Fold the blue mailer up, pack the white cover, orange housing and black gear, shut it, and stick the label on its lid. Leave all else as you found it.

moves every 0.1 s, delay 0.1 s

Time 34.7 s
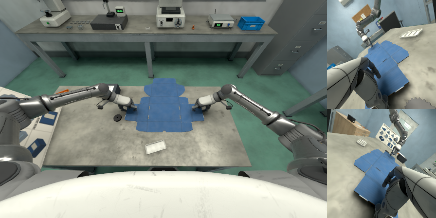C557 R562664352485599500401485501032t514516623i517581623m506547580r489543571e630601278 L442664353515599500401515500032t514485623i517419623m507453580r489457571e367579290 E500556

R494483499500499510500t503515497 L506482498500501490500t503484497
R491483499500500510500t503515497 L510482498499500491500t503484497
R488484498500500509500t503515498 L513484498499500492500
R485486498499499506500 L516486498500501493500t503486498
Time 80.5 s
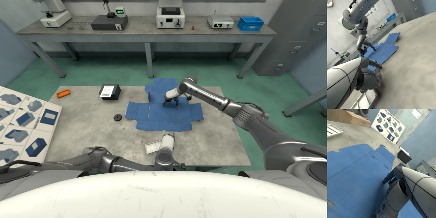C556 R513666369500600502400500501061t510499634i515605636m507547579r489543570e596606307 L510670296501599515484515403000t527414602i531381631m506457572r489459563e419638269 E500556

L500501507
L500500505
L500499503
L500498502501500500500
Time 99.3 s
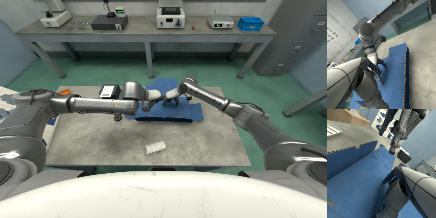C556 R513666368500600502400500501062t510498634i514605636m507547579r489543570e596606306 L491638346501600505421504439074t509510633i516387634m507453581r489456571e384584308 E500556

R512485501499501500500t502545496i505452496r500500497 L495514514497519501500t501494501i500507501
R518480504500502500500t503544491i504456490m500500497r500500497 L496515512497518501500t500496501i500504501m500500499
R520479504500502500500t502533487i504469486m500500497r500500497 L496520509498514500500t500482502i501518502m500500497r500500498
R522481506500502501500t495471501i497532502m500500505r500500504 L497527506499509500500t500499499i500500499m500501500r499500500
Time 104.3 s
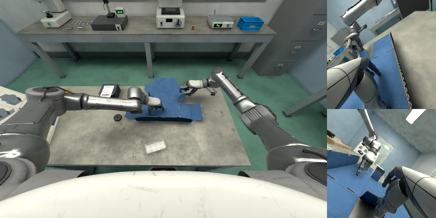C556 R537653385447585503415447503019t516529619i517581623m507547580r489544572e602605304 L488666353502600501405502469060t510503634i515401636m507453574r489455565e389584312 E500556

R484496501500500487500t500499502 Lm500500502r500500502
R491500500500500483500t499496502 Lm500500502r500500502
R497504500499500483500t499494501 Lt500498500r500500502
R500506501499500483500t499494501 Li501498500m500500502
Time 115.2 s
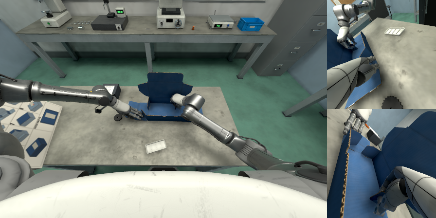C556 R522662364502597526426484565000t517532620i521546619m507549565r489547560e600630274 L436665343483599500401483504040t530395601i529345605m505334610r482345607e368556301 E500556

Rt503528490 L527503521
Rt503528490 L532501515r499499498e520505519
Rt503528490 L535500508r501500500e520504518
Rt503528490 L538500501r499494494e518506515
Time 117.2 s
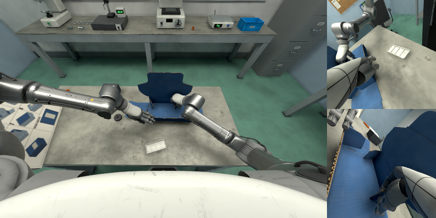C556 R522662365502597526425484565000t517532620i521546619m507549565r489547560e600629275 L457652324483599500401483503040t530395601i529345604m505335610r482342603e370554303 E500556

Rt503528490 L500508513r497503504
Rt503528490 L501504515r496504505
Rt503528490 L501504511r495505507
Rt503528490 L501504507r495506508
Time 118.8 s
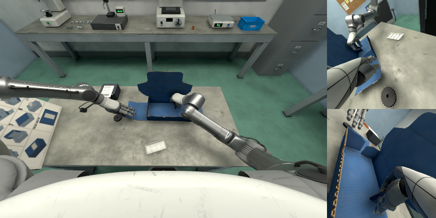C557 R521661364502597525426484565000t517533621i521547620m507548567r489547560e600629273 L425654337489599500401489499040t530395601i529345604m505335610r481343605e361544290 E500556

R502513498t502527488 L463507533499503498500
R503516497t502527488 L463509532500503498500
R503517497t502527489 L467518525500501499500
Rt502527489i505479482 L475533513e510528511
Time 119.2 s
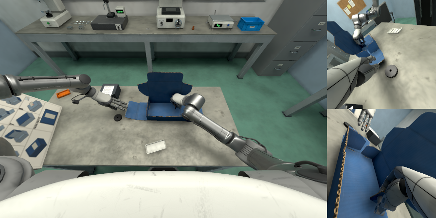C556 R522662364502596526425484564000t517533621i521547619m507549566r489547560e600630274 L406658354494600500400494503040t530395601i529345604m505335610r481343605e362552293 E500556

R502517497t502527489 L485535504500500501500e509524508
Rt502527489 L495520500e505512504
Rt502527489
Rt502527489
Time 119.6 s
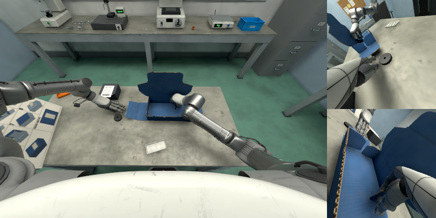C556 R522662364502597526425484564000t517533620i521547619m507549565r489547560e600629274 L401669355494600500400494503040t530396601i529345604m505335610r481343605e366561295 E500556

Rt502527489
Rt502527489
Rt502527489
Rt502527489 L501499501
Rt502527489
Rt502527489
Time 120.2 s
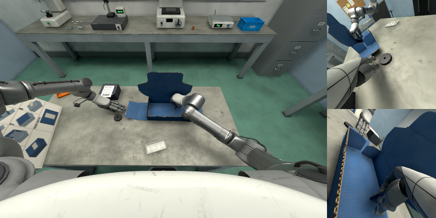C556 R522662365502597526425484564000t517533620i521547619m507549565r489547560e600629274 L401669356493600500400493503040t530396601i529345604m505335610r481343605e365561296 E500556

Rt502527489 L501499500
Rt502527489
Rt502527490 L502500500500500499500
Rt502527490 L508506499500500495500
Rt502527489 L515513498500499490500
Rt502527489 L522513498500499489500
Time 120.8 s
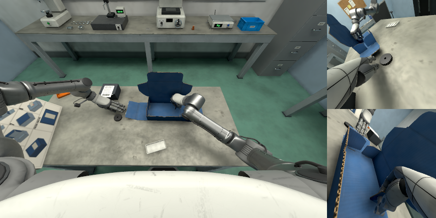C556 R522662365502597526425484564000t517533620i521547619m507549565r489547560e600629274 L402670356496600500400496503040t530396601i529345604m505335610r481343605e365563296 E500556

Rt502527489 L525509499500500491500
Rt502527490 L520503500500500490500
Rt502527490 L513499499499500486500
Rt502527490 L511496499500500484500
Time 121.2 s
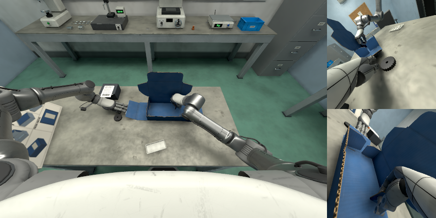C556 R522662364502597526425484564000t517533620i521547619m507549565r489547560e600629274 L412674355512599500401512502040t530396601i529345604m505335610r481343605e367571295 E500556

Rt502527489 L515495498500500485500
Rt502527489 L521488496499500494500e498504496
Rt502527489 L527481493500500505500
Rt502527490 L528480492500500512500m500498498
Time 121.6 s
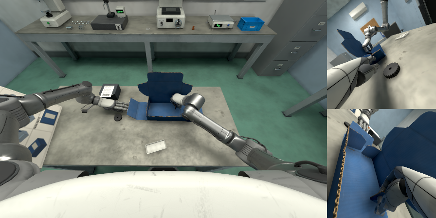C556 R522662364502597526425484564000t517533620i521547619m507549565r489547560e600629274 L419671354530596499404530502039t530396601i529345604m504336612r481343605e368577292 E500556

Rt502527490 L526483494500500513500
Rt502527490 L526487497500501514500m501497497
Rt502527489 L525489498501501514500m502497496
Rt502527489 L518493499501501509500m502497496
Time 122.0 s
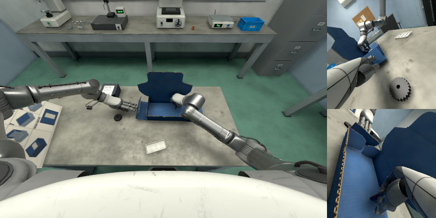C556 R522662365502597526425484564000t517533620i521547619m507549565r489547560e600629274 L428664352511599499401511502039t530396601i529345604m503336612r481343605e366564296 E500556

Rt502527490 L508498500
Rt502527490 L489504500500500497500m501498498e497505495
Rt502527490 L471507501500500493500m501499499e492514486
Rt502527489 L464511504500500494500e494518487
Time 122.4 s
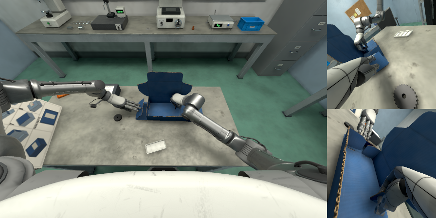C556 R522662364502597526425484564000t517533620i521547619m507549565r489547560e600629274 L430663352506600500400506502041t530395601i529345604m505333608r481343605e366561297 E500556

Rt502527489 L467514508500500497500e500518495
Rt502527490 L480518506500500501500m500501501e505515503
Rt502527490 L495521502500500505500m499501502
Rt502527490 L511517497
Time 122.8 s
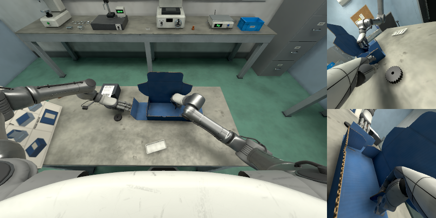C556 R522662365502597526425484564000t517533620i521547619m507549565r489547560e600629274 L418669354512599500401512502040t530396601i529345604m506333608r481343605e366568294 E500556

Rt502527489 L522508494500500501500m499501501
Rt502527489 L524501494500500497500m500500499
Rt502527490 L521496497500500495500m500498498
Rt502527490 L520488498m501494493
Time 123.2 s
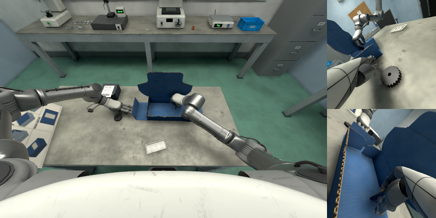C556 R522662364502597526425484564000t517533620i521547619m507549565r489547560e600629274 L423673352510599500401510502036t530396601i529345604m504341618r481343605e367570295 E500556

Rt502527490 L520480499500501502500m500491490e501482508
Rt502527490 L521473499500501508500m500488486
Rt502527490 L519469500500500513500
Rt502527490 L519469500500500516500m500495492
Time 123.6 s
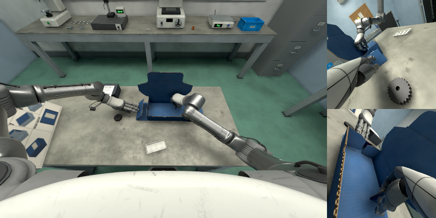C556 R522662364502597526425484564000t517533620i521547619m507549565r489547560e600629274 L431666351509600500400509502039t530396601i529345604m505336612r481343605e367564298 E500556

Rt502527489 L522471500500500516500m500497495
Rt502527489 L522473500500500507500m500497496e510471514
Rt502527490 L518476500500501496500m500498497e500488502
Rt502527490 L513485499500501488500m500502503
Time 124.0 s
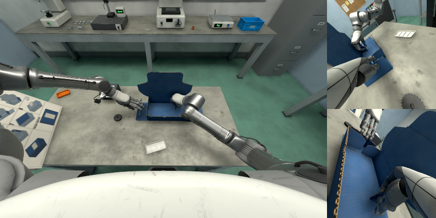C556 R522662364502597526425484564000t517532620i521547619m507549565r489547560e600629274 L438654351490600500400490502041t530396601i529345604m505332606r481343605e371547305 E500556

Rt502527490 L513493499499500484500m500502504
Rt502527490 L518497500499500482500m500503505
Rt502527490 L526500500499500482500
Rt502527490 L529507500499500487500
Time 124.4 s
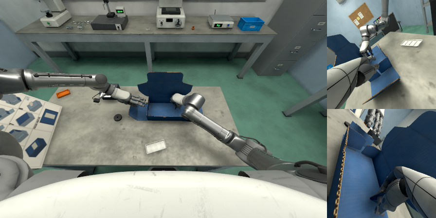C556 R522662365502597526425484564000t517533620i521547619m507549565r489547560e600629274 L446649351512599500401512503040t530396601i529345604m505333609r481343605e368553301 E500556

Rt502527490 L529513500500499493500e510523507
Rt502527490 L524515499500500502500e515503516
Rt502527490 L514510499501500510500e518485522
Rt502527490 L498492500501500511500e508471513
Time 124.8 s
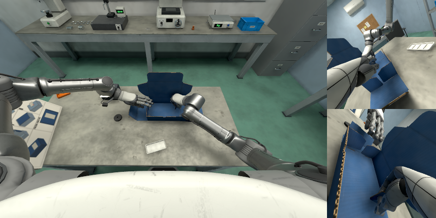C556 R522662364502597526425484564000t517533620i521547619m507549565r489547560e600629274 L456653351523597499403523502040t530396601i529345604m505334610r481343605e372561304 E500556

Rt502527490 L481473500501500508500e493465497
Rt502527490 L468469499500498504500e482472483
Rt502527490 L462475497499497500500e477484476
Rt502527490 L458483496499495497500e476492470
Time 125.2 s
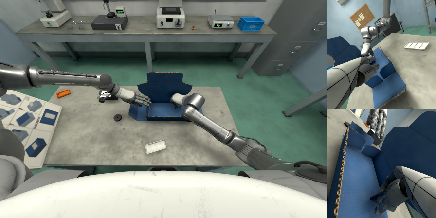C556 R522662364502597526425484564000t517532620i521547619m507549565r489547560e599629274 L452647351510599500401510502040t530396601i529345604m505334610r481343605e370548303 E500556

Rt502527490 L458488495498494496500
Rt502527490 L472492497499496498500
Rt502527490 L490498499
Rt502527490 L500500501499499500500
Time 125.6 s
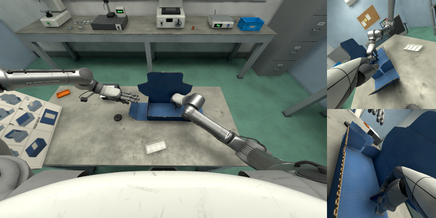C556 R522662365502597526425484564000t517533620i521547619m507549565r489547560e600629274 L434640349514599500401514494040t530396601i529345604m505335610r481343605e362546292 E500556

Rt502527490 L502500501
Rt502527490
Rt502527490
Rt502527490
Rt502527490 Lt500502502i500501502
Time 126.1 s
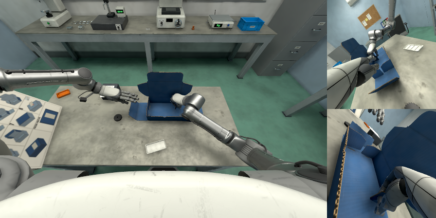C556 R522662365502597526425484564000t517533620i521547619m507549565r489547560e600629274 L434640349514599500401514493040t530396601i529345604m505334610r481343605e361546291 E500556

Rt502527490 Lt495519517i499509511m500506506r500507507
Rt502527490 Lt488555534i498522521m501521517r502546525
Rt502527490 Lt482590532i498531524m502540523r505595509
Rt502527490 Lt484591516i498529518m502542518r507600467
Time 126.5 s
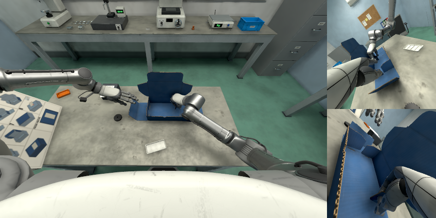C556 R522662365502597526425484564000t517533620i521547619m507549565r489547560e600629274 L434640349514599500401514493058t523428627i527359619m505348622r482371625e361546291 E500556

Rt502527490 Li499522511m501528509r506563445
Rt502527490 Lt495533495i499512505m500515502r503520459
Rt502527490 Lr501503486
Rt502527490 Lr500501494
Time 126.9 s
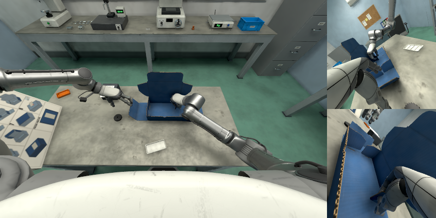C556 R522662365502597526425484564000t517533620i521547619m507549565r489547560e600629274 L434640349514599500401514493104t509506634i526386634m507386635r489456576e361546291 E500556

Rt502527490 L504502502500501498500t500497500i500506501m500504500r500500496
Rt502527490 L509505506501503492500t501493501i500509501m500507501
Rt502527490 L513509509501504487500t502490500i500511500m500510500
Rt502527490 L514511510501504485500t502490500i500511500m500511500
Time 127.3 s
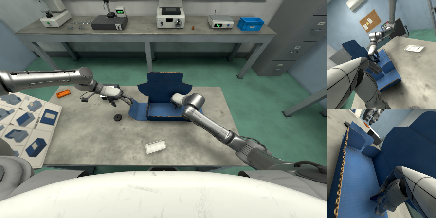C556 R522662365502597526425484564000t517532620i521547619m507549565r489547560e600629274 L435641350519598500402519495098t509505634i525393636m507390635r489457572e361549292 E500556

Rt502527490 L515513509501503485500t502491500i500510500m500511500
Rt502527490 L515517506501502487500t502491500i500510500m500510500e508544500
Rt502527490 L513521504500501491500t502490500i500511500m500511500e509544498
Rt502527490 L510523501500500495500t502489500i500511500m500511500e509539497
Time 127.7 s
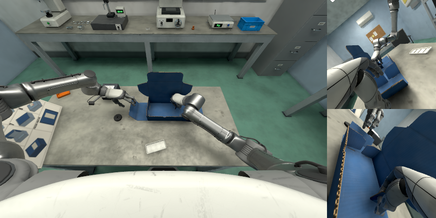C556 R522662364502597526425484564000t517532620i521547619m507549565r489547560e600629274 L443648354541591499409541501069t512492634i525408635m507406635r489457572e364566293 E500556

Rt502527490 L509523500500500496500t502490500i500511500m500511500e509534496
Rt502527490 L509522500500500497500t502490500i500505500m500510500e510530497
Rt502527490 L508518500501500498500t500498500i500504500m500505500e508521499
Rt502527490 L505509500t500498500i500502500m500503500
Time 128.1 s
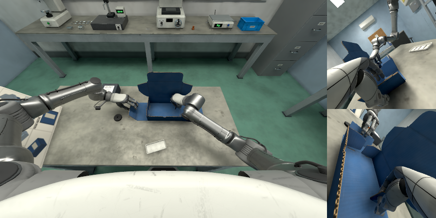C556 R522662364502597526425484564000t517532620i521547619m507549565r489547560e600629274 L447657354546589499411546501044t514480634i525419635m507419635r489457572e368581291 E500556

Rt502527490 Lt500498500m500502500
Rt502527490 Lt501484497i499508498m500508498r500500498
Rt502527490 Lt500499500i500501500m500501500r500500499
Rt502527490 Lt500499500i500502500m500502500r500500501
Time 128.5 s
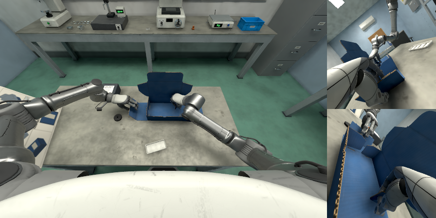C556 R522662364502597526425484564000t517532620i521547619m507549565r489547560e600629274 L447659354547588500412547501031t515472633i525425635m507425634r489457571e369583291 E500556

Rt502527490 Lt500501501i501502501m500503501r500500501
Rt502527490
Rt502527490 Li500504500m500504500
Rt502527490 Lt501497500i500505500m500505500
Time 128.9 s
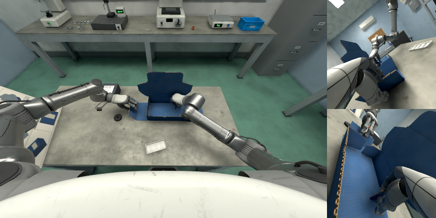C556 R522662364502597526425484564000t517532620i521547619m507549565r489547560e600629274 L447658354547588500412547501030t515473634i526426635m507427635r489457571e369583291 E500556

Rt502527490 Lt501497500i500505500m500505500
Rt502527490 Lt500497500i500505500m500505500
Rt502527490 Lt500497500i500505500m500505500
Rt502527490 Lt500497500i500505500m500505500
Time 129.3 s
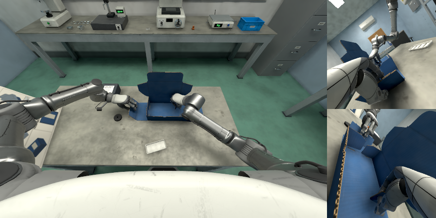C556 R522662364502597526425484564000t517532620i521547619m507549565r489547560e600629274 L447658354547588500412547501020t515469634i526433635m507433635r489457571e369583291 E500556

Rt502527490 Lt500497500i500505500m500505500
Rt502527490 Lt501497500i500505500m500505500
Rt502527490 Lt501497500i500505500m500505500
Rt502527490 Lt501496501i500505500m500505500
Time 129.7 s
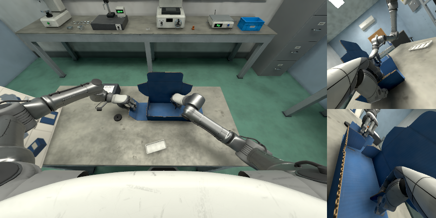C556 R522662364502597526425484564000t517532620i521547619m507549565r489547560e600629274 L447658354547588500412547501011t516466634i526439636m507439635r489457571e369583291 E500556

Rt502527490 Li500506500m500505500
Rt502527490 Lt501496500
Rt502527490 Lt501494500
Rt502527490 Lt501494500
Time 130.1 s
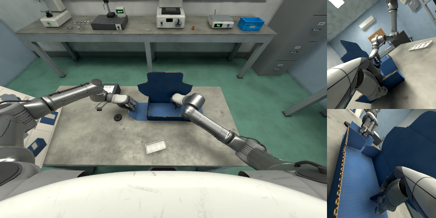C556 R522662364502597526425484564000t517532620i521547619m507549565r489547560e600629274 L447658354547588500412547501002t516463635i526444636m507444636r489457571e369583291 E500556

Rt502527490 Lt502484495i498509497m499508496r500500499
Rt502527490 Lt504469485i495517492m498516491r500500497
Rt502527490 Lt506457474i493524487m498522485
Rt502527490 Lt506458475i493522488m498521486r500500497
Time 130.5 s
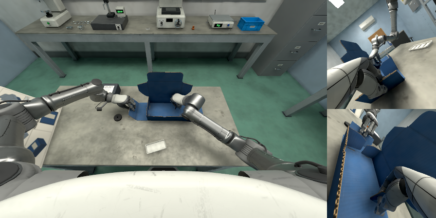C556 R522662364502597526425484564000t517532620i521547619m507549565r489547560e600629274 L447658354547588500412547501000t517459634i526446636m508446635r489457570e369583291 E500556

Rt502527490 Lt506457475i493523488m496521486r500500497
Rt502527490 L502496500499500503500t506457476r500500497
Rt502527490 L507488501499500510500t506458476r500500497
Rt502527490 L511482500500500516500t506457476r500499497
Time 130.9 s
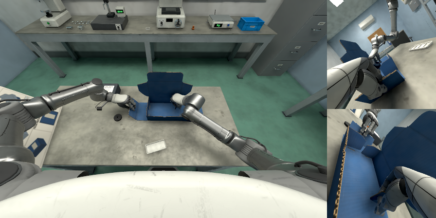C556 R522662364502597526425484564000t517533620i521547619m507549565r489547560e600629274 L448658354544590499410544501000t517459634i525446635m507446635r489457566e369582292 E500556

Rt502527490 L514479500501500518500t506457476m497521487r500499497
R502515498t502527490 L515480500501500518500t505457476r500499497
R502512498t502527490 L516481500500500518500t505457475e510457524
R502509499t502527490 L517482500500499518500t505457475r500499498e515458526
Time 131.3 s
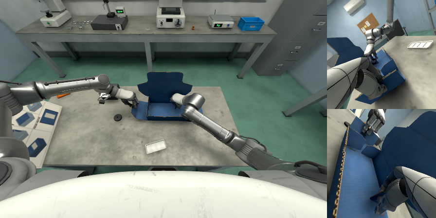C556 R522662365502597526425485564000t517533620i521547619m507549565r489547560e600629274 L452650354519598499402519502000t517459634i525446635m507446635r489455562e369567299 E500556

R501506500t502527490 L519484500501499518500t505457475e520462527
R501504500t502527489 L521486499501500518500t505457475r500498499e524469527
R501501501t502527489 L522488499500500517500t505457476i493523489e528476527
R501500501t502527489 L521489499500500517500t505458476m497522486e529480525
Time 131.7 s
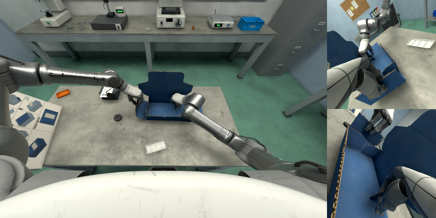C557 R522662364502597525426485565000t517533621i521546620m507549566r489547560e600629274 L459644354492600500400492501000t517459634i525446635m507446635r489454560e376550309 E500556

R500500500t502527489 L521490499500500518500t505458476e532483525
Rt502527489 L522492498501500518500t505457476m497521486e536488525
Rt502527489i505479481e500502501 L523496498501500517500t505457476e541492525
Rt502527488 L523498498500500517500t505457476i493522489
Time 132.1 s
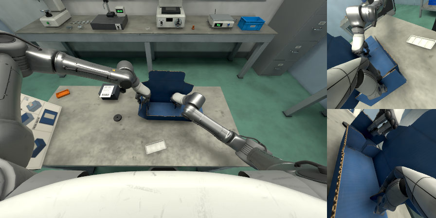C557 R522660364501597525426484565000t517533621i521547620m507548567r489547560e600628274 L466640354467594501406467501000t517459634i526447635m507447635r489453560e390541319 E500556

Rt502527488 L524498499500500518500t505457476
Rt502527488 L523500498500500518500t505457476
Rt502527488 L524500499500500518500t505457476
Rt502527488 L519500498500500514500t505457476
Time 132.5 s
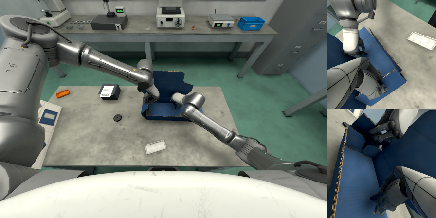C557 R522661364502597525426484565000t517533621i521547620m507548567r489547560e599629274 L475640353443582500418443501000t517459634i525447635m507447635r489453560e409539329 E500556

Rt502527488 L511499498500500507500t505457476
Rt502527488 Lt505457476
Rt502527488 Lt505457476
Rt502527488 Lt505457476
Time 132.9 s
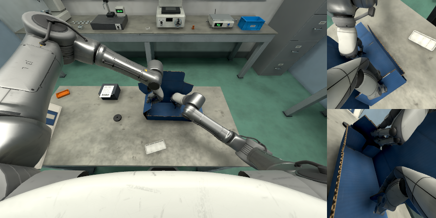C557 R521661364501597525426484565000t517533621i521547620m507548567r489547560e599629274 L478639353435576500424435501000t517459634i525447635m507447635r489453560e420539332 E500556

Rt502527488 L500500499t505457476
Rt502527488 Lt504457476
Rt502527488 Lt504457476
Rt502527488 Lt504457476
Rt502527488 Lt504457475
Rt502527488 Lt504457475
Rt502527488 Lt502474490i496512495m498512493
Rt502527488 Lt500498499i500501499m500501499
